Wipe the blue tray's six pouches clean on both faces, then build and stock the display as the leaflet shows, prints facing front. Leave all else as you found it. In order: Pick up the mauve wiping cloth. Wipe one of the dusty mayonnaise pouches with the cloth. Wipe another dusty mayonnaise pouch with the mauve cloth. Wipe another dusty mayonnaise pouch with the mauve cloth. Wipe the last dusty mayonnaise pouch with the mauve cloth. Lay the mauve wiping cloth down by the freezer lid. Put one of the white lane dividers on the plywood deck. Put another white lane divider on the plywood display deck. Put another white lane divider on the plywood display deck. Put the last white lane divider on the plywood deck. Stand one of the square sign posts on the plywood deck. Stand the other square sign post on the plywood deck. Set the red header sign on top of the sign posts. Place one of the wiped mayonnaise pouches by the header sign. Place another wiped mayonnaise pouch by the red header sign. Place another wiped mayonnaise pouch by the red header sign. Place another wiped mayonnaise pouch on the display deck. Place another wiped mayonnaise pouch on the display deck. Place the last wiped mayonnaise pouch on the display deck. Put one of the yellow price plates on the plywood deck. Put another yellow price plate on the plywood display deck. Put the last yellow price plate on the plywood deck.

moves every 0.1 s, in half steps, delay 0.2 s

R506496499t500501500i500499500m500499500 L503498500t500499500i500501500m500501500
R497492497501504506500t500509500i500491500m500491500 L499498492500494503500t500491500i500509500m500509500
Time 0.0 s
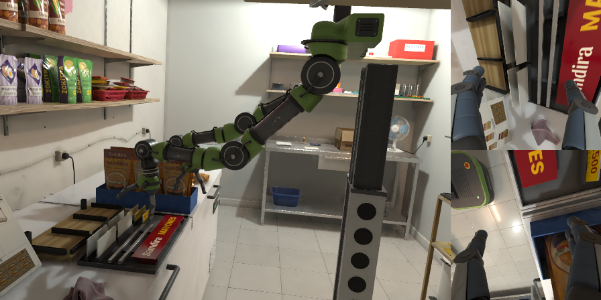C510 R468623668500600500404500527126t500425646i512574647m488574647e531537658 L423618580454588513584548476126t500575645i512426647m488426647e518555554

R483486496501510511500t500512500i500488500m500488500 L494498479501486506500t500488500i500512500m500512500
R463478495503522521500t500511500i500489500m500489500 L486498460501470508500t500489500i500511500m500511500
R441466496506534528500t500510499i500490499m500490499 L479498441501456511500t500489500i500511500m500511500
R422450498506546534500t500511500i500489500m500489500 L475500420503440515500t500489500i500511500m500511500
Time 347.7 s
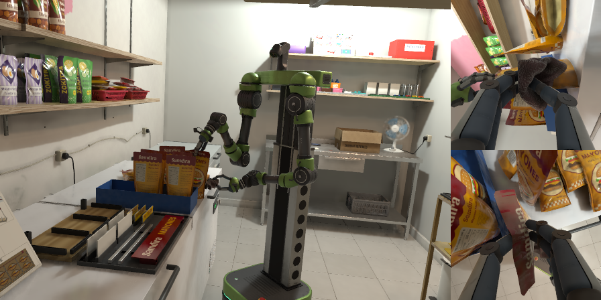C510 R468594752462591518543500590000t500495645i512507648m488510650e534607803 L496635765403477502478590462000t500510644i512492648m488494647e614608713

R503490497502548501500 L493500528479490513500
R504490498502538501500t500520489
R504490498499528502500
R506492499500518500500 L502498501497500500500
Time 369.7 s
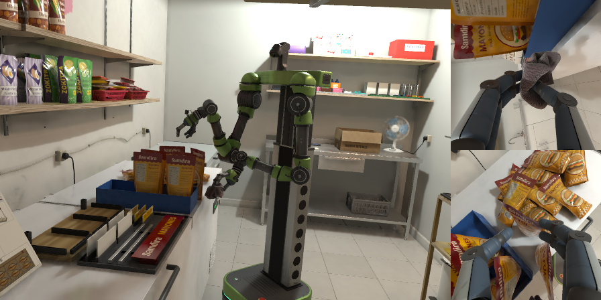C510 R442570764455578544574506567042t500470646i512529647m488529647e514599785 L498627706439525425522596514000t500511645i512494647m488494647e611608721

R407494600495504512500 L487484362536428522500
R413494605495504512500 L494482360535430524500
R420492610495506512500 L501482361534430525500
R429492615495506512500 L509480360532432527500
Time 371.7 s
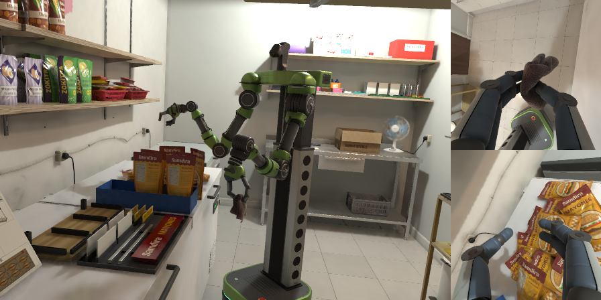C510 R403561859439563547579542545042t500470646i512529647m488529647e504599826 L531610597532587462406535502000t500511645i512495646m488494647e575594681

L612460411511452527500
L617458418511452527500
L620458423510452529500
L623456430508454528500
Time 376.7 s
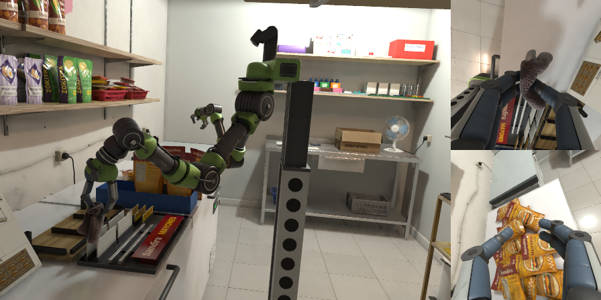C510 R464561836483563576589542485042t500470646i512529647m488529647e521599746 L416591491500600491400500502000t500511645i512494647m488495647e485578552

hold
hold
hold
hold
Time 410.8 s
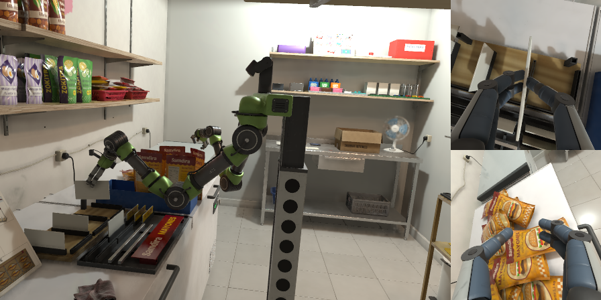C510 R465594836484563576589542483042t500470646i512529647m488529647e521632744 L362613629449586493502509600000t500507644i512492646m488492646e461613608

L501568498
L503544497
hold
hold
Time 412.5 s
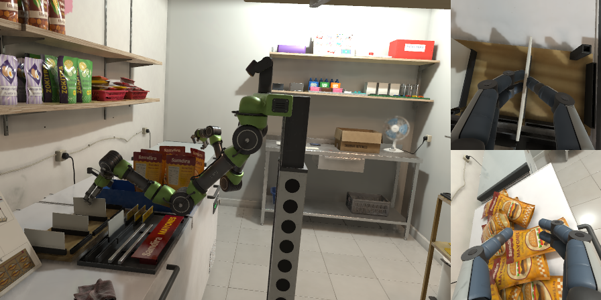C510 R465594836484563576589542483042t500470646i512529647m488529647e521632744 L360632630446584497507508599000t500507644i512492646m488492646e468619607

L508506496501500506500
L507504498
L504502498
hold
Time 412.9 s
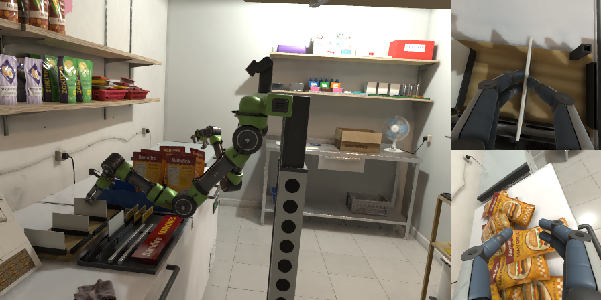C510 R465594836484563576589542483042t500470646i512529647m488529647e521632744 L361633630443582498507508599000t500507644i512492646m488492646e471621606

hold
L501512498
L501522498t500486493i500513494m500513494
L503522500t500495498i500504498m500504498
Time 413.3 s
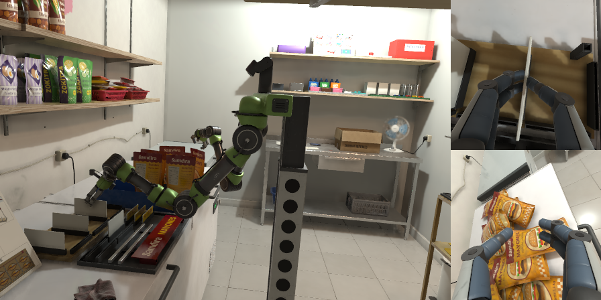C510 R465594836484563576589542483042t500470646i512529647m488529647e521632744 L361633630442582498507508599000t500507644i512492646m488492646e471621606

Lt500501500i500499500m500499500
Lt500502500i500498500m500498500
Lt500503500i500497500m500497500
Lt500504500i500496500m500496500
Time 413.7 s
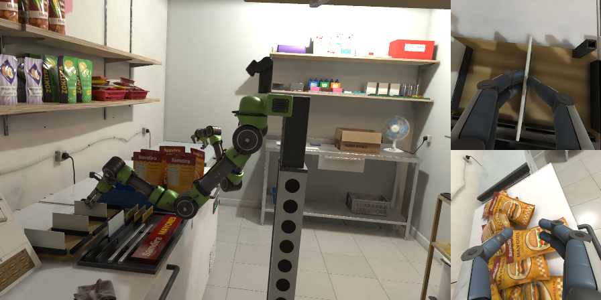C510 R465594836484563576589542483042t500470646i512529647m488529647e521632744 L362636630442582498507508599002t500509645i512490646m488490646e472622606

Lt500506500i500496500m500496500
Lt500505501
Li500498500m500498500
hold
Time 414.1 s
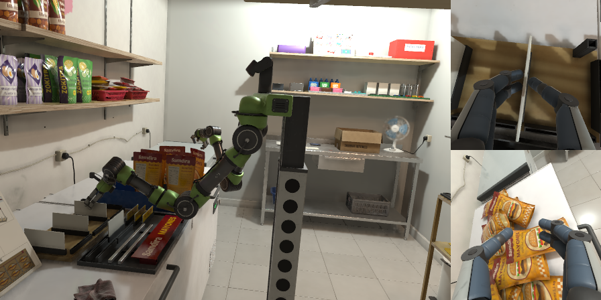C510 R465594836484563576589542483042t500470646i512529647m488529647e521632744 L361636630443582498507508599011t500514645i512486646m488486646e472622606

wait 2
L503474497
L504450495500496500500
L516430487502482501500
L533432478502464501500
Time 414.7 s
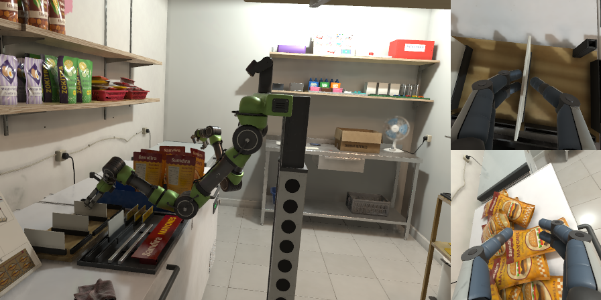C510 R465594836484563576589542483042t500470646i512529647m488529647e521632744 L362635630443582498507508599013t500516645i512485646m488485646e471621606

L548450470503446503500
L556472463503436503500
L562488460503430503500
L563496458503428503500
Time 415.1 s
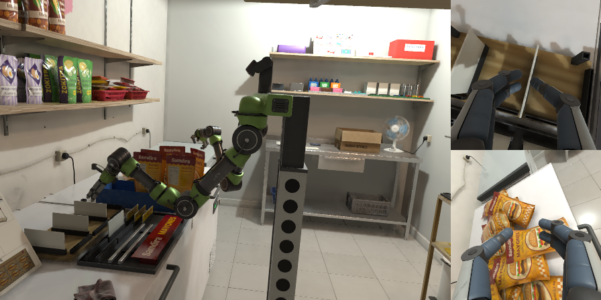C510 R465594836484563576589542483042t500470646i512529647m488529647e521632744 L368624626444581484481506598013t500516645i512485646m488485646e475624608

L563496458503428503500
L560496459502428504500
L560496459502428504500
L560498459503426503500
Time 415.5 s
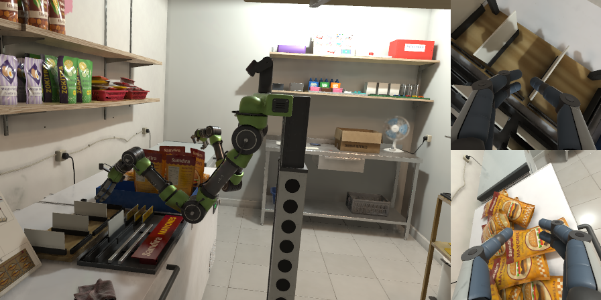C510 R465594836484563576589542483042t500470646i512529647m488529647e521632744 L378624618454581464443504582013t500516645i512485646m488485646e482629610

L560496459503426503500
L560496456503426503500
L560498456503428503500
L557502456502430501500
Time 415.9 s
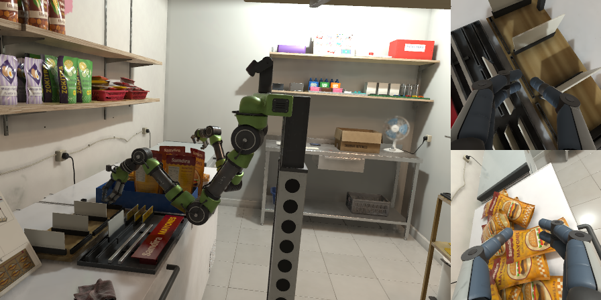C510 R465594836484563576589542483042t500470646i512529647m488529647e521632744 L387623612469581451417502556013t500516645i512485646m488485646e486630612

L549516463502440501500
L539530472502454501500
L525542482500472500500
L513544490500486500500
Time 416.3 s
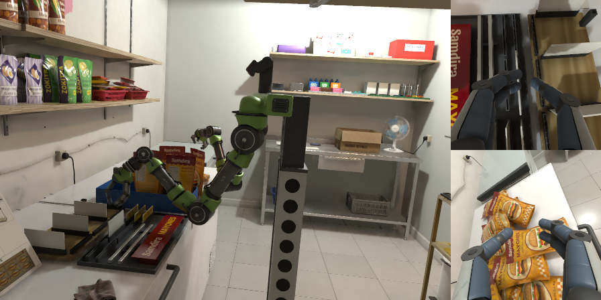C510 R465594836484563576589542483042t500470646i512529647m488529647e521632744 L396625605488582444402500521013t500516645i512485646m488485646e487631613

L505534494
hold
L501506498
hold
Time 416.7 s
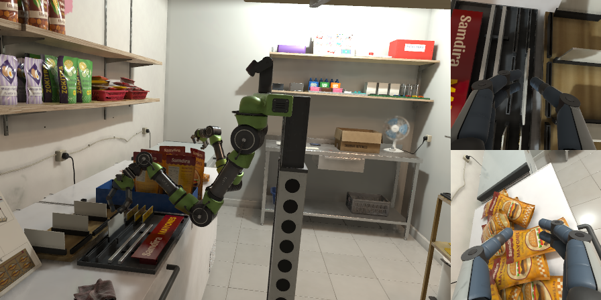C510 R465594836484563576589542483042t500470646i512529647m488529647e521632744 L398631604493582443401500512013t500516645i512485646m488485646e490632612

hold
hold
L501514508
L500532518
L501542527
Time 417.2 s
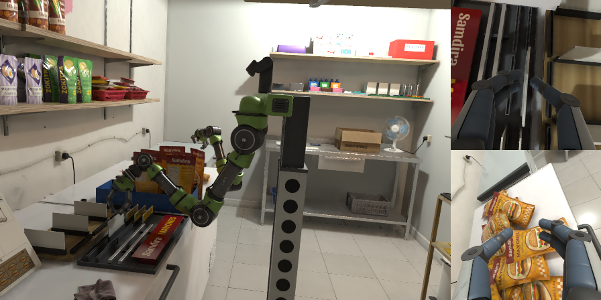C510 R465594836484563576589542483042t500470646i512529647m488529647e521632744 L398632604493582443401500512013t500516645i512485646m488485646e490632613

L501542527499500502500
L502528520
L501516508
hold
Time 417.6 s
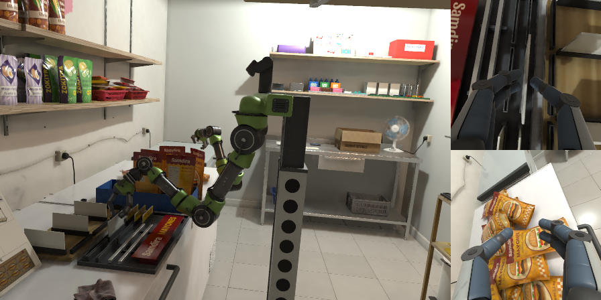C510 R465594836484563576589542483042t500470646i512529647m488529647e521632744 L398638608493582443401500512013t500516645i512485646m488485646e492633613

Lt500496500i500504500m500504500
Lt500495500i500505500m500505500
Lt500495500
Lt500495500i500505500m500505500
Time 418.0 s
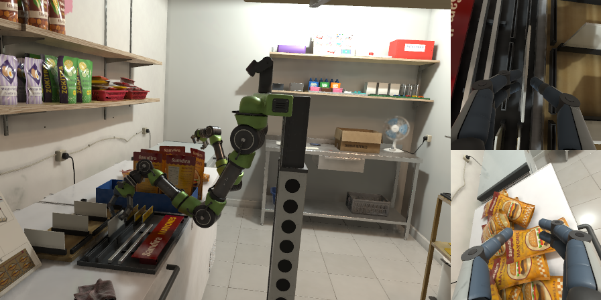C510 R465594836484563576589542483042t500470646i512529647m488529647e521632744 L398640609493582443401500512010t500514646i512487647m488487647e493633613

Lt500495500i500505500m500505500
Lt500495500i500505500m500500499
Lt500493496i500505497m500506497
Lt500486492i500511494m500512494
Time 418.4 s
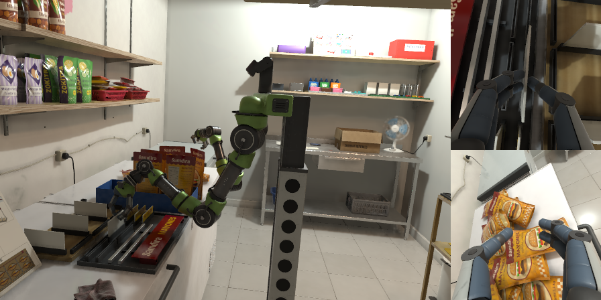C510 R465594836484563576589542483042t500470646i512529647m488529647e521632744 L398640609493582443401500512001t500509646i512491647m488490647e493633613

Lt500480488i500517491m500518492
Lm500517492
hold
hold
L501472498
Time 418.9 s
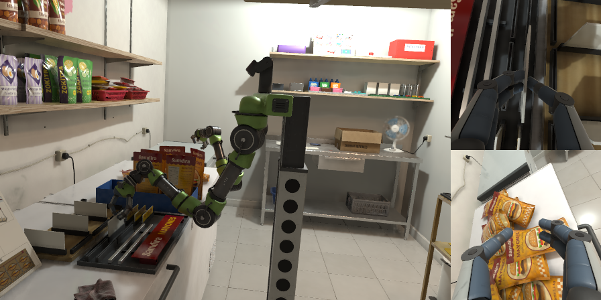C510 R465594836484563576589542483042t500470646i512529647m488529647e521632744 L398640609493582443401500512000t500507644i512492646m488491646e493633613

L501444498
L501408498
L502386501500502500500
L495374512501510498500
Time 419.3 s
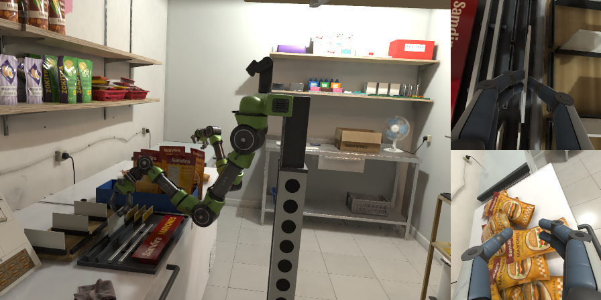C510 R465594836484563576589542483042t500470646i512529647m488529647e521632744 L398632609493582443401500512000t500507644i512492646m488491646e490632615

L487380528500522497500
L474412556498540496500
L461446579498558496500
L454474594499568494500
